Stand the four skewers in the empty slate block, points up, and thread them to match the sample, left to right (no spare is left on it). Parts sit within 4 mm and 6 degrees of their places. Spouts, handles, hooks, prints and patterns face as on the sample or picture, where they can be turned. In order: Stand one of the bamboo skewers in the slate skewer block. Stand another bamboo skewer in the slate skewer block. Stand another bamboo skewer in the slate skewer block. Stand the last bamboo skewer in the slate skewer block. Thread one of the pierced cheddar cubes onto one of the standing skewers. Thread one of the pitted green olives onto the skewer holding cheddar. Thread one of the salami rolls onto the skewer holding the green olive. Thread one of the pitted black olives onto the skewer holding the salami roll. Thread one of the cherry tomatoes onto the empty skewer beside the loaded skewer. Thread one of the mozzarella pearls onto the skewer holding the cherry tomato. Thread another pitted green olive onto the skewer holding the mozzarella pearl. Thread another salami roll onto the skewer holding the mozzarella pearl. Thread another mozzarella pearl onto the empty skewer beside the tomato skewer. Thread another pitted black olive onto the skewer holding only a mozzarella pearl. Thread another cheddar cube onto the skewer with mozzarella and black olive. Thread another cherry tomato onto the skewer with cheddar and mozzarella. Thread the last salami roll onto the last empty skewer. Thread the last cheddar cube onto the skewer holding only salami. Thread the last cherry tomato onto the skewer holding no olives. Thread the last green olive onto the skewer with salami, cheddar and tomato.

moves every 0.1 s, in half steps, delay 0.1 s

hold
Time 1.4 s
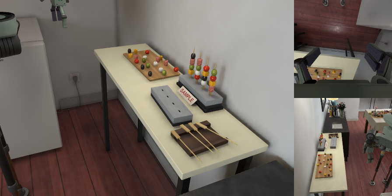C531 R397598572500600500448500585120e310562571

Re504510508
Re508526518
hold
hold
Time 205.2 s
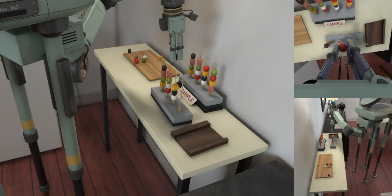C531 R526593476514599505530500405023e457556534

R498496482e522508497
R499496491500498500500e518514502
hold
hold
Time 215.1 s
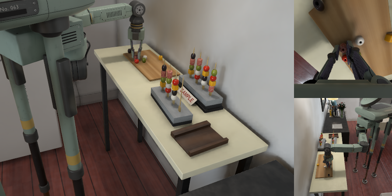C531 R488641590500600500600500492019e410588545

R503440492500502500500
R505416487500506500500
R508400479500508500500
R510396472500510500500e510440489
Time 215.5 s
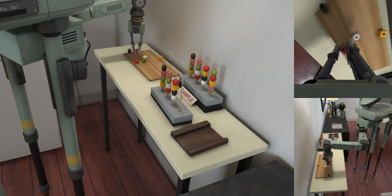C531 R488627588500600500599500489019e411580544

R512400460500512500500e507426481
R513406452500514500500
R517416440498516499500
R523426430498518499500
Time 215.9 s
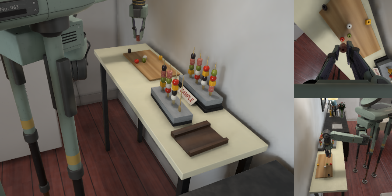C531 R491606579500600501598500480019e413567540

R528440417500520500500
R529452408499522502500
R530468405497524501500
R532482401498526499500
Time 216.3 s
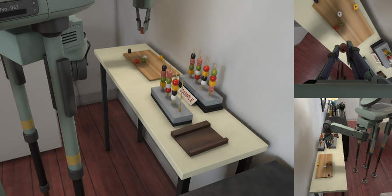C531 R497593560500600501594500465019e415560538

R531492396498526499500
R531498396498524499500e522498504
R533500397498524499500e533506510
R532502399500524500500e540504508
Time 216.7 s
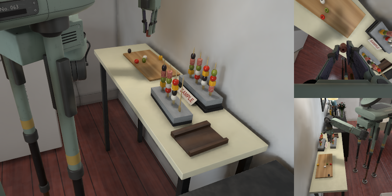C531 R504592538500600500585500448019e419559538

R533502397499526502500
R534500395497526501500
R534500395498524499500
R531502398498524499500
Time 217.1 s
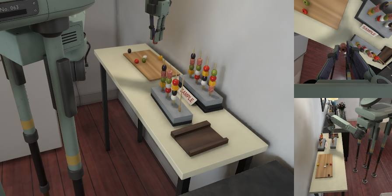C531 R511592516500600501574501433019e430557538

R531500396498524499500
R533500397498524499500e572488490
R534500395498526499500e582498491
R532500399498526499500e585502488
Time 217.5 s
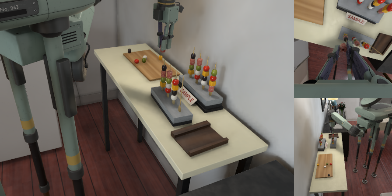C531 R518592494500600501560501420019e445554536

R534500395498526499500e601514486
R533500397498524499500e600510477
R532500401498522499500e587498466
R528500412500520500500e579500465
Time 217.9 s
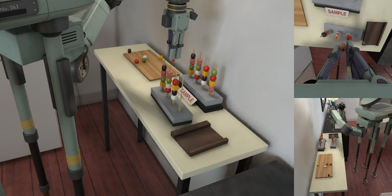C531 R526592472500600500544500410019e465554531

R519500437500516500500e566514475
R513500464498510499500e543518488
R506500483e521512495
R503500492
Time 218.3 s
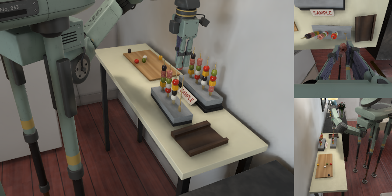C531 R530592460500600500535500406019e476557527

hold
R500500500
R500500500500502500500
hold
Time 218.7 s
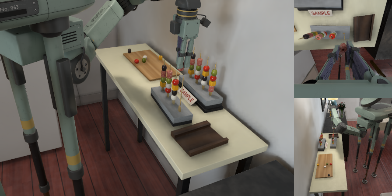C531 R530592459500600500535500406019e476557527

hold
hold
R509512499
R518522498
R518530498
